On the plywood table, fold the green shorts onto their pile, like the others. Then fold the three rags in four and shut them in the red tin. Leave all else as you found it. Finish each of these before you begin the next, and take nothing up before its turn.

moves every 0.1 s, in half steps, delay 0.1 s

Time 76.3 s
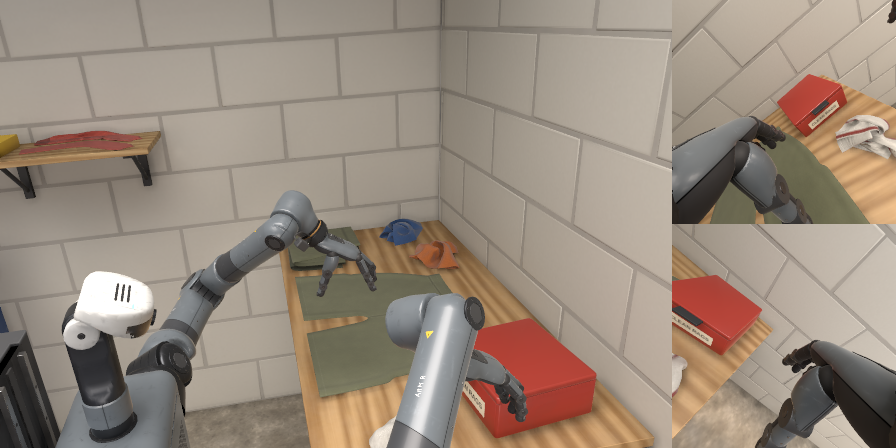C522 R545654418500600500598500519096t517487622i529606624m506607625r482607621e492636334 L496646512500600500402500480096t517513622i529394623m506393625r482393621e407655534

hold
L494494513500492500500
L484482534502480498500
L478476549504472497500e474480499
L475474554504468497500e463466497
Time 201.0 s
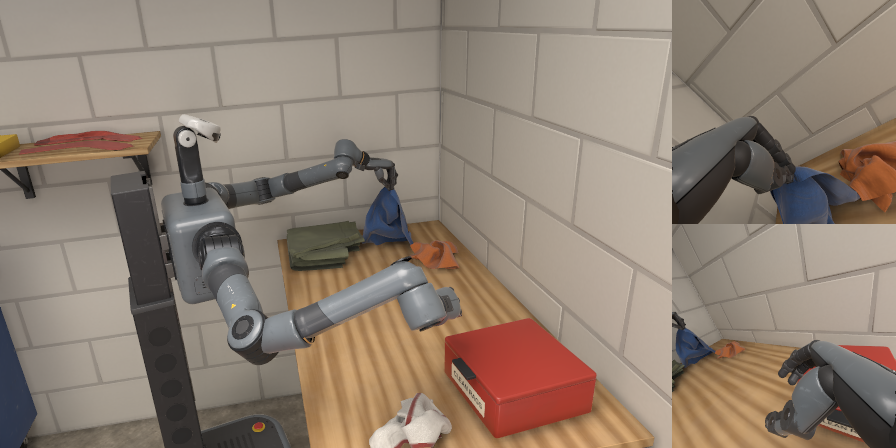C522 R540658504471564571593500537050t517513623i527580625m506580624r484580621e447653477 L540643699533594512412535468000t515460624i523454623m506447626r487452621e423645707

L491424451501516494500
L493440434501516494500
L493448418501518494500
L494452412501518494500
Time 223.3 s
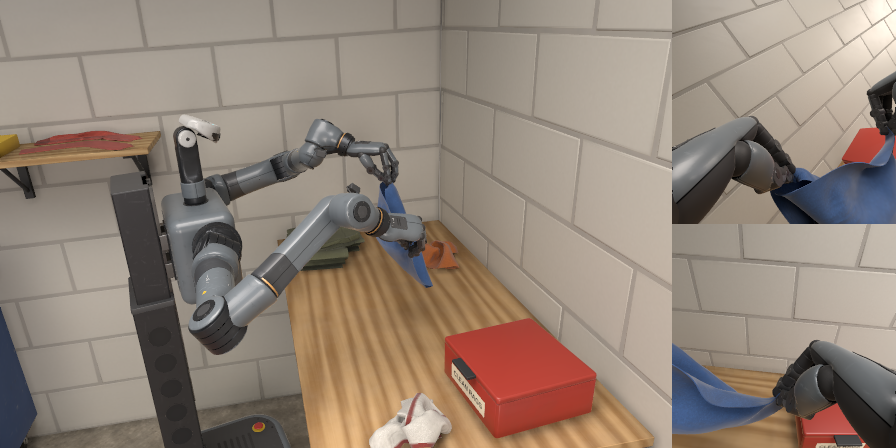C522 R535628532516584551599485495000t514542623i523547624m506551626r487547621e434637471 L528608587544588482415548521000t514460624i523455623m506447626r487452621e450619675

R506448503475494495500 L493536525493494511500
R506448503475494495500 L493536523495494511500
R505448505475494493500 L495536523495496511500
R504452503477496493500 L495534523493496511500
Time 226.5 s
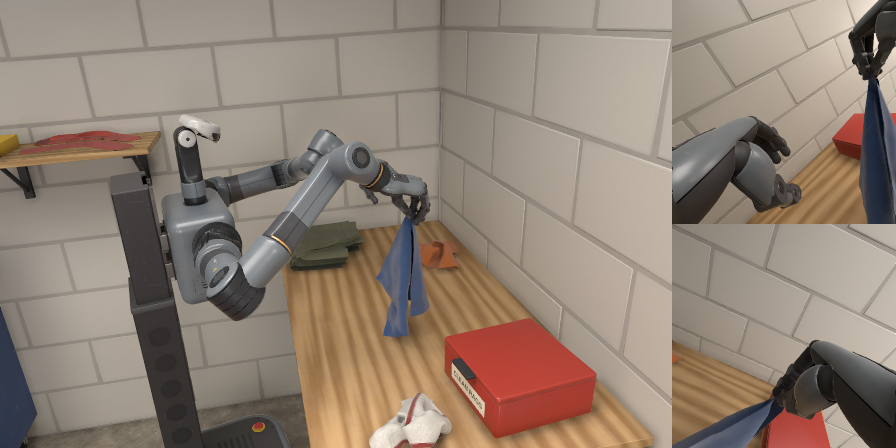C522 R537612532519594527598479507000t514542623i523547624m506551626r487547621e442624474 L526620594534591478408537513040t517482624i526425624m506425625r485425621e448625681

hold
hold
hold
hold
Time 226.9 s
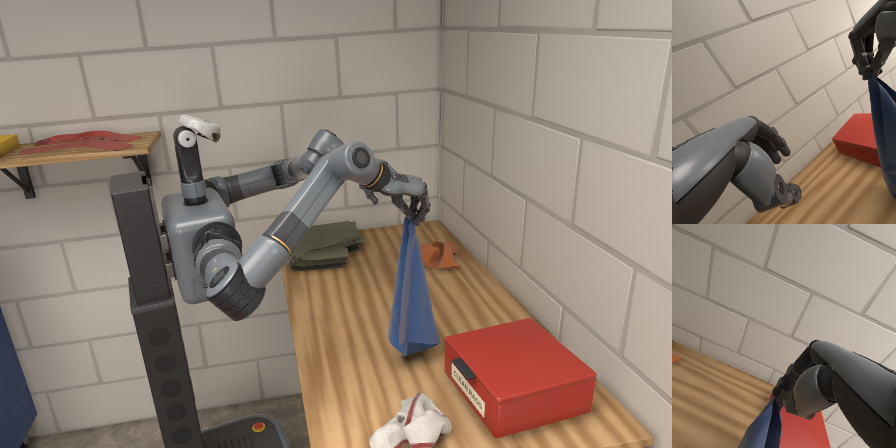C522 R537612532519594527598479507000t514542623i523547624m506551626r487547621e442624474 L526620594534591478408537513040t517482624i526425624m506425625r485425621e448625681

hold
L498502502
R500494502498500500500 L495514511492498503500
R498490502496500499500 L493526521483496506500
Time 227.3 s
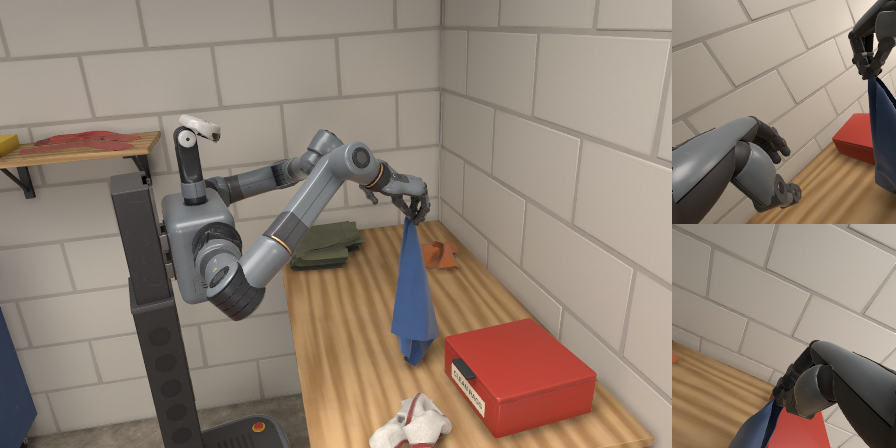C522 R537612532519594527598479507000t514542623i523547624m506551626r487547621e442623474 L526621595533591476408537512040t517482624i526425624m506425625r485425621e447627682

R499486504494502497500 L490530528479494507500
R499486506494502497500 L490528528477494509500e480534531
R499486504494502499500 L489526524477496509500
R498488502494502499500 L489526524477496509500
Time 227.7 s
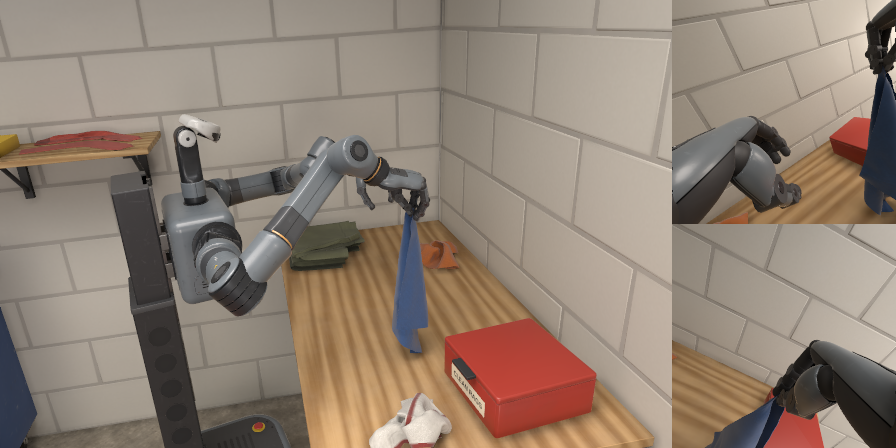C522 R537609533520595523597478506000t514542623i523547624m506551626r487547621e443621475 L524627600529588462405532503040t517482624i526425624m506425625r485425621e443635688

R498488502494500497500 L489528524477494511500
R499488504494500497500 L491526525477494511500
R499488504496502499500 L491526523477496509500
R498486502496502499500 L489526526477496509500
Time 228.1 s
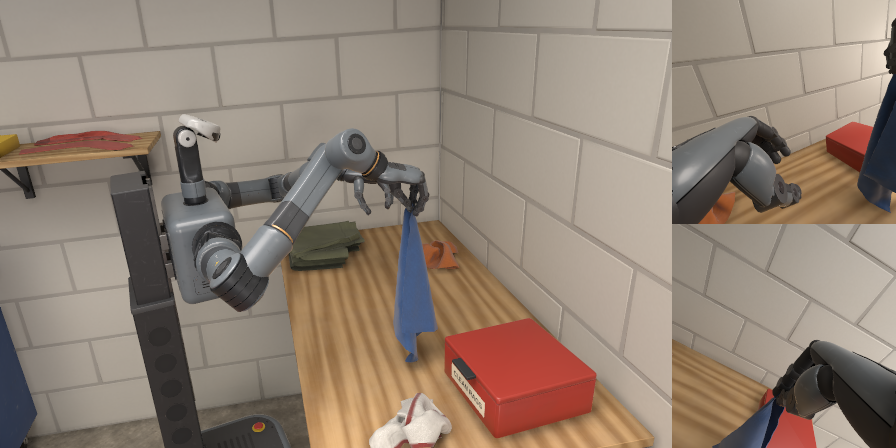C522 R537607533522596518597477507000t514542622i523547624m506551626r487547621e444619476 L521633604524582448403525494040t517482624i526425624m506425625r485425621e438644693

R498486502494502497500 L489528524477494509500
R499486504494502497500 L491528519477494509500
R499486506494502499500 L492532503476494505500
R499486506496500499500 L494538489476492503500
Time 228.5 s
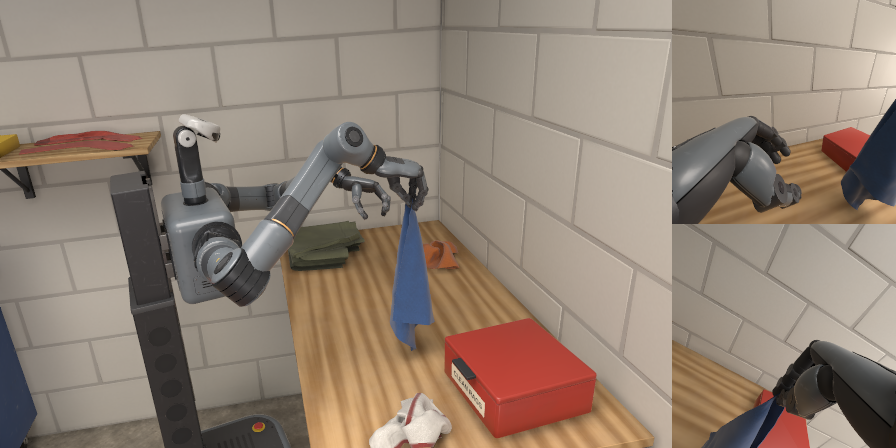C522 R536604534523596514597476506000t514542622i524547624m506551626r487547621e445617477 L519639608522573436402517486040t517482624i526425624m506425625r485425621e433653696

R499486506496500497500 L496540482476490501500
R497484504494502497500 L497540480476490501500
R497484506494502499500 L495540480476492501500
R497484506494502499500 L496540482476492501500
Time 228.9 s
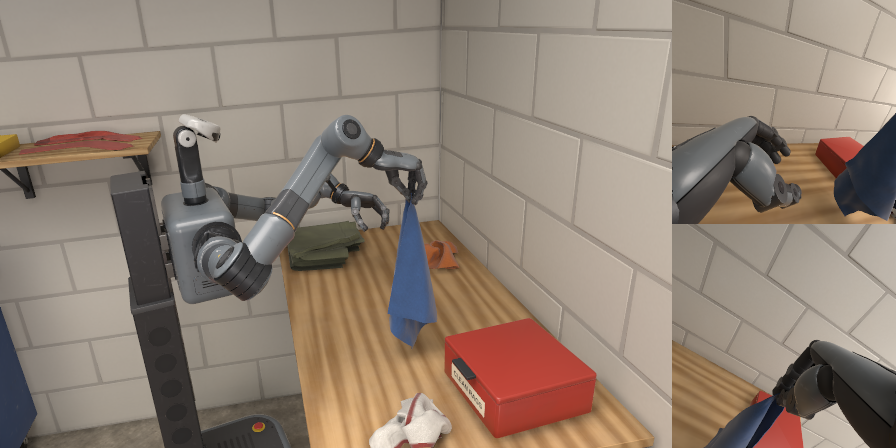C522 R536600535525596510596474507000t514543622i524547624m506551626r487547621e446614478 L518647603526561425404512477040t517482624i526425624m506425625r485425621e429666693

R499486506494502499500 L496540482476490501500e477556481
R499486506496502497500 L496540482476490501500
R499486506496502497500 L496540482474490501500
R497484506494502499500 L495540480474492501500
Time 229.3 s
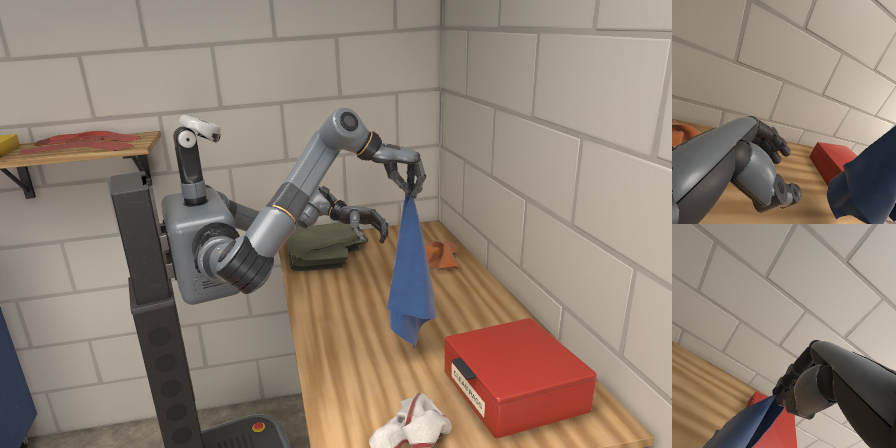C522 R536597536527596506596473506000t514543622i524547624m506551626r487547621e447612480 L518656599531547417405506468040t517482624i526425624m506425625r485425621e423679688

R497484506494500499500 L495540480476492501500
R499486506496500499500 L496538484478492501500
R499492504498502498500 L497522490486494502500
hold
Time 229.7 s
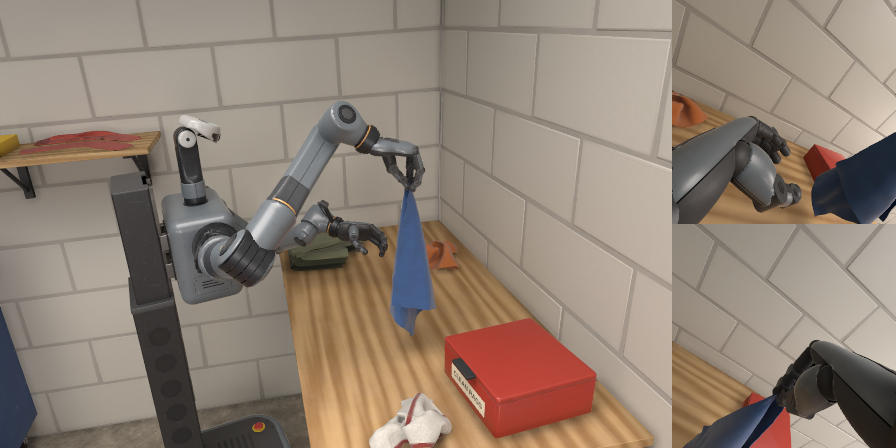C522 R536595537527596502596473506000t514543622i524548624m506551626r487547621e448609481 L517663595535534413407500463040t517482624i526425624m506425625r485425621e417689680

R500500500 L500502500
hold
L500500500
hold
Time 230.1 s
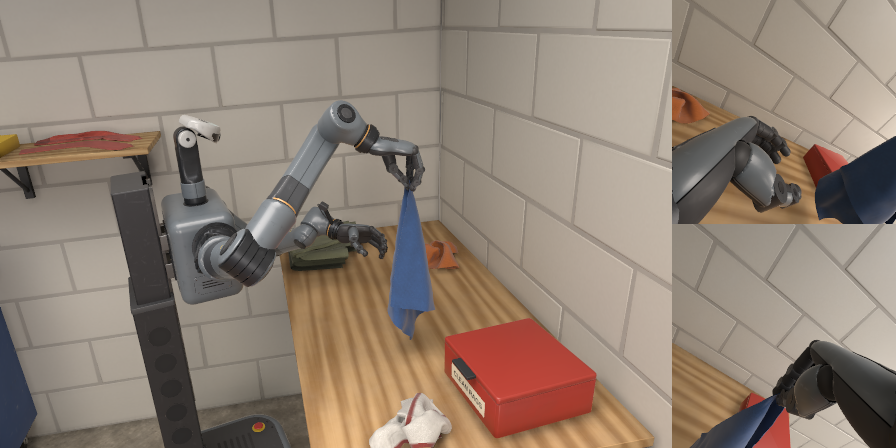C522 R536595537528596502596472506000t514543622i524548624m506551626r487547621e448609481 L517663595535534413407500462040t517482624i526425624m506425625r485425621e417689680

hold
hold
hold
hold
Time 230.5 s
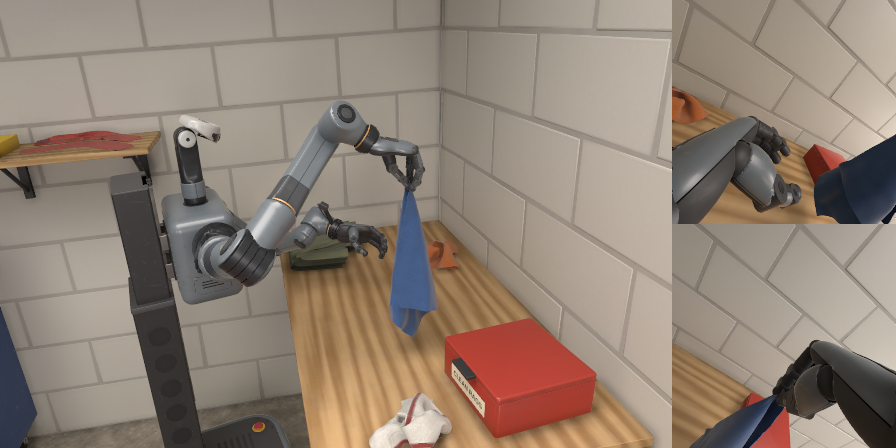C522 R536595537528596502596472506000t514543622i524548624m506551626r487547621e448609481 L517663595535534413407500462040t517482624i526425624m506425625r485425621e417689680

hold
hold
hold
hold
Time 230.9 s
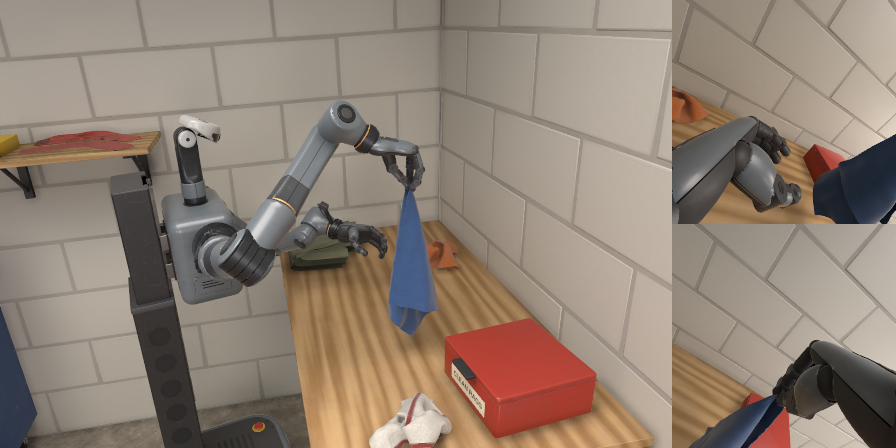C522 R536595537528596502596472506000t514543622i524548624m506551626r487547621e448609481 L517663595535534413407500462040t517482624i526425624m506425625r485425621e417689680

hold
hold
hold
hold
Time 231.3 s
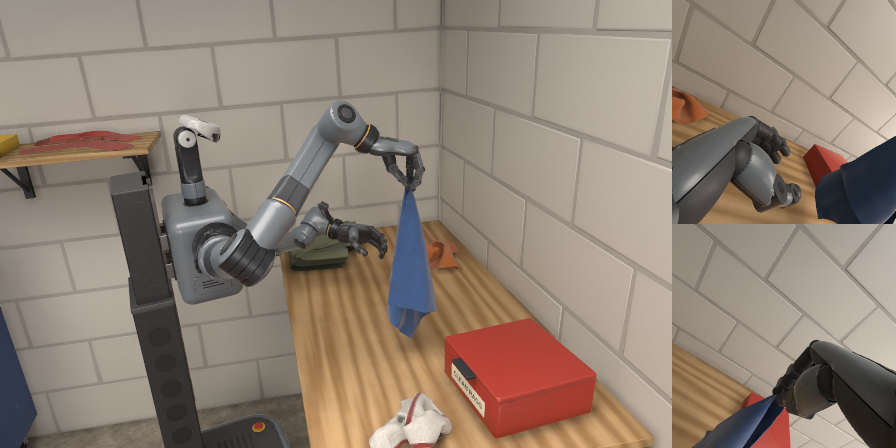C522 R536595537528596502596472506000t514543622i524548624m506551626r487547621e448609481 L517663595535534413407500462040t517482624i526425624m506425625r485425621e417689680

hold
hold
hold
hold
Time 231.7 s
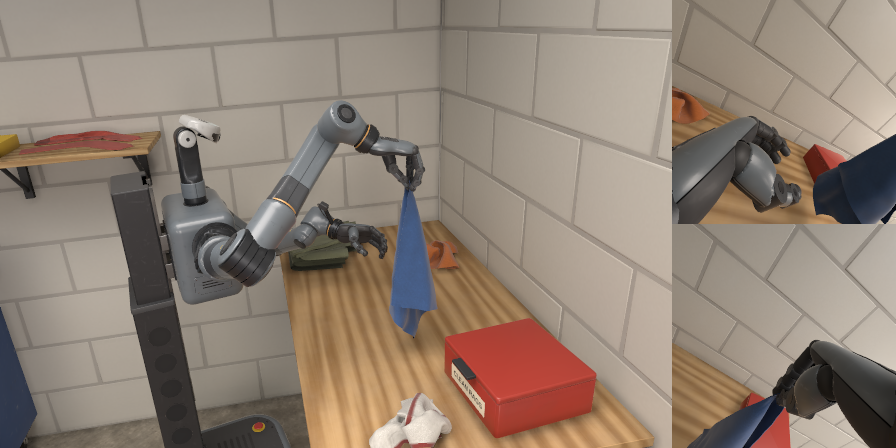C522 R536595537528596502596472506000t514543622i524548624m506551626r487547621e448609481 L517663595535534413407500462040t517482624i526425624m506425625r485425621e417689680

hold
hold
hold
hold
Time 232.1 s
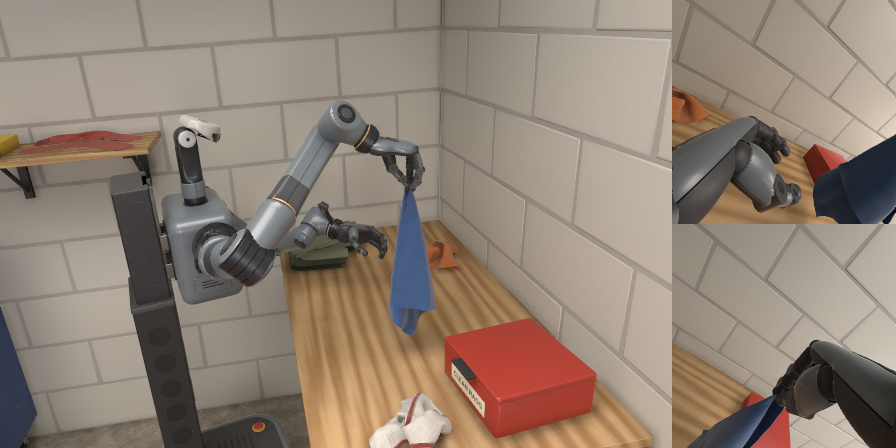C522 R536595537528596502596472506000t514543622i524548624m506551626r487547621e448609481 L517663595535534413407500462040t517482624i526425624m506425625r485425621e417689680

hold
hold
hold
hold
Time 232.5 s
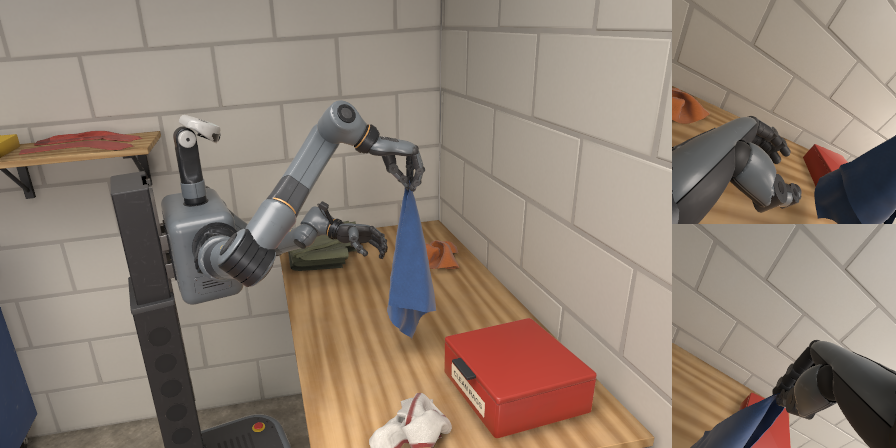C522 R536595537528596502596472506000t514543622i524548624m506551626r487547621e448609481 L517663595535534413407500462040t517482624i526425624m506425625r485425621e417689680

hold
hold
hold
hold
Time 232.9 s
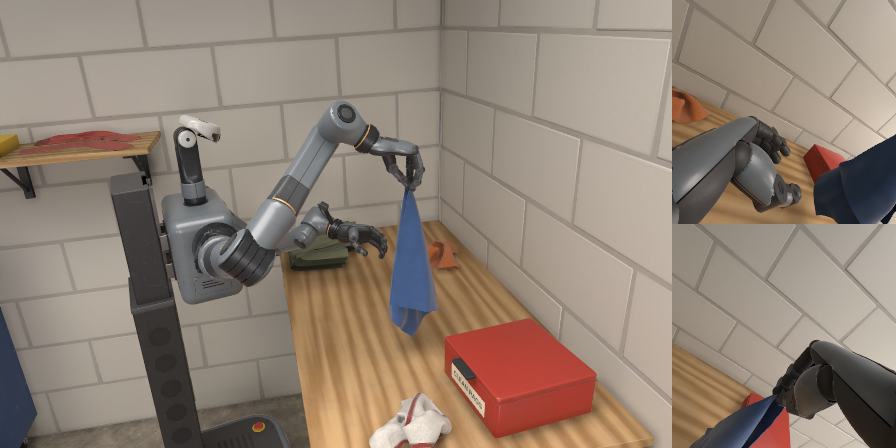C522 R536595537528596502596472506000t514543622i524548624m506551626r487547621e448609481 L517663595535534413407500462040t517482624i526425624m506425625r485425621e417689680

hold
R498500500498488498500
R496500501496476499500
R496498499498472498500
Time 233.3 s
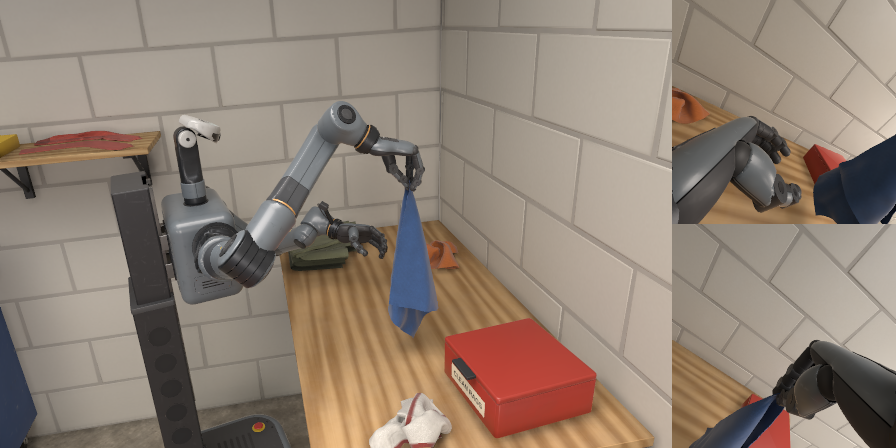C522 R535595537528596503595472515000t514543622i524547624m506551626r487547621e448611480 L517663595535534413407500462040t517482624i526425624m506425625r485425621e417689680

R498498498498472498500
R498500498498472498500
R498500500498472498500
R496500501498472498500
